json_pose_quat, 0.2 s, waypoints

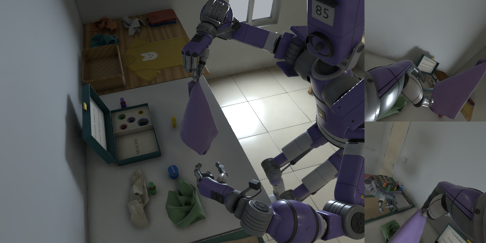R 550 -39 442, 21 37 -91, 76 53 39, 0, tips 14 40 125, 17 52 126, 6 45 63, -10 43 56. L 568 156 243, -23 -93 -27, -97 24 -1, 26, tips 15 -19 124, 15 -75 125, 6 -44 74, -10 -40 66. Base. Camera 745 625 971, -14 -68 -72, -97 26 -5
{"right": {"position": [0.550, -0.039, 0.442], "rotation": [0.010, 0.434, 0.874, 0.218], "gripper": 0.000, "thumb": [0.014, 0.040, 0.125], "index": [0.017, 0.052, 0.126], "middle": [0.006, 0.045, 0.063], "ring": [-0.010, 0.043, 0.056]}, "left": {"position": [0.568, 0.156, 0.243], "rotation": [0.473, 0.489, -0.630, 0.374], "gripper": 0.026, "thumb": [0.015, -0.019, 0.124], "index": [0.015, -0.075, 0.125], "middle": [0.006, -0.044, 0.074], "ring": [-0.010, -0.040, 0.066]}, "base": [0.000, 0.000, 0.000]}

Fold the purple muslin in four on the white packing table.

{"right": {"position": [0.539, -0.036, 0.442], "rotation": [-0.001, 0.352, 0.912, 0.209], "gripper": 0.001, "thumb": [0.016, 0.050, 0.121], "index": [0.018, 0.042, 0.122], "middle": [0.006, 0.044, 0.063], "ring": [-0.010, 0.042, 0.056]}, "left": {"position": [0.573, 0.159, 0.245], "rotation": [0.482, 0.469, -0.651, 0.352], "thumb": [0.015, -0.019, 0.125], "middle": [0.006, -0.044, 0.075], "ring": [-0.010, -0.041, 0.066]}}
